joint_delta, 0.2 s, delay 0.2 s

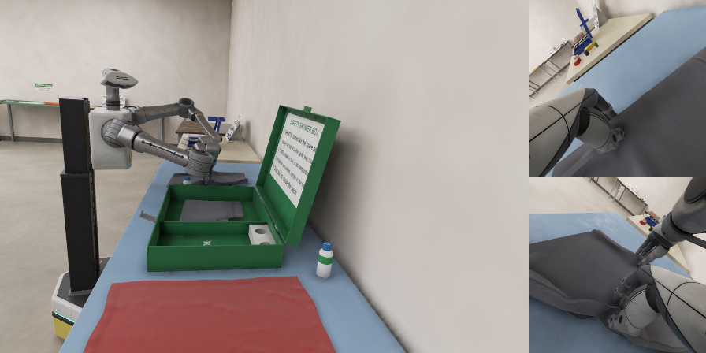R joints 62 50 -67 123 76 -57 -2, 524 -36 24, 0 -5 -100, 9 99 -5, 23, tips 15 31 135, 25 70 135, 7 70 135, -11 71 131. L joints 98 41 -106 96 -95 89 -28, 568 152 24, -1 -8 -100, -20 -98 8, 0, tips 19 -50 130, 20 -66 135, 6 -65 134, -11 -61 132. Torso joints 626. Base. Camera 147 -1758 557, 38 89 -26, 92 -37 8

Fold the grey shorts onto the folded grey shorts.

R508504496501509485502509t499494500i500506500m500506500r500506500 Lt503470482i502526489m500510495r500500500 B500500500
